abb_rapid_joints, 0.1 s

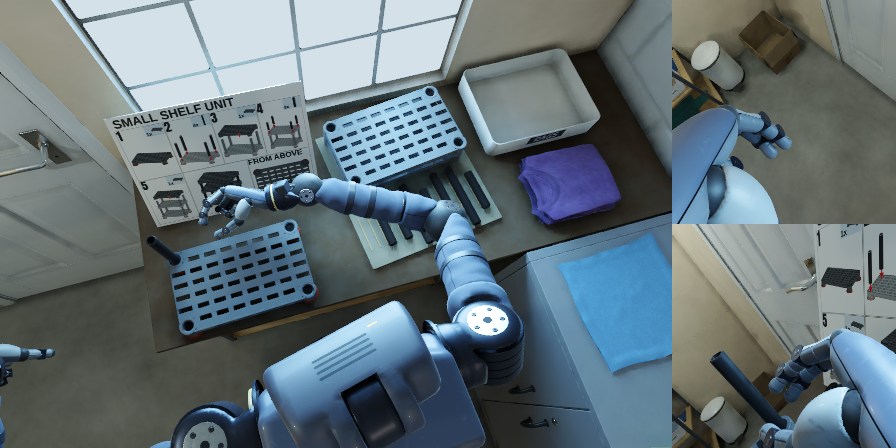R joints 53 18 -67 91 100 -26 29, 480 178 1050, -46 84 -29, 85 51 12, 26, tips 15 26 124, 24 67 125, 6 68 125, -10 40 63, -22 40 56. L joints 91 111 -67 122 78 -102 85, 311 539 1136, 7 -24 -97, -25 -95 21, 73, tips 15 -3 124, 24 -90 126, 6 -91 125, -10 -40 67, -21 -39 59. Torso joints 727. Base. Camera 86 25 1976, 32 -10 -94, -32 -95 0
T_ROB_R: MoveAbsJ [53.1,17.8,-66.7,91.3,99.9,-25.7,29.4], vmax, fine, tool0;
T_ROB_R: g_MoveTo 26.1;
T_ROB_R: Set_thumb [15.1,26.4,124.1];
T_ROB_R: Set_index [24.1,67.3,125.4];
T_ROB_R: Set_middle [6.1,67.6,124.9];
T_ROB_R: Set_ring [-9.9,40.1,63.3];
T_ROB_R: Set_little [-22.1,40.0,55.6];
T_ROB_L: MoveAbsJ [91.1,110.6,-67.0,122.2,77.8,-102.2,85.4], vmax, fine, tool0;
T_ROB_L: g_MoveTo 72.6;
T_ROB_L: Set_thumb [15.3,-3.0,124.3];
T_ROB_L: Set_index [24.1,-90.2,125.5];
T_ROB_L: Set_middle [5.8,-90.9,125.3];
T_ROB_L: Set_ring [-10.1,-39.7,66.8];
T_ROB_L: Set_little [-21.0,-39.1,59.2];
Set_torso [727.3];
Set_base [0.0,0.0,0.0];

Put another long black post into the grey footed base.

T_ROB_R: MoveAbsJ [52.5,23.8,-63.5,95.0,104.0,-34.0,18.8], vmax, fine, tool0;
T_ROB_R: Set_thumb [15.2,26.4,124.2];
T_ROB_R: Set_middle [6.6,67.2,124.9];
T_ROB_R: Set_ring [-10.0,40.5,64.8];
T_ROB_R: Set_little [-20.6,39.0,58.5];
T_ROB_L: MoveAbsJ [91.0,110.6,-67.1,122.3,77.7,-102.2,85.4], vmax, fine, tool0;
T_ROB_L: g_MoveTo 72.5;
T_ROB_L: Set_thumb [15.3,-3.2,124.3];
T_ROB_L: Set_index [24.0,-90.4,125.5];
T_ROB_L: Set_middle [5.9,-90.7,125.3];
T_ROB_L: Set_ring [-10.2,-39.7,66.6];
T_ROB_L: Set_little [-20.7,-39.0,59.2];
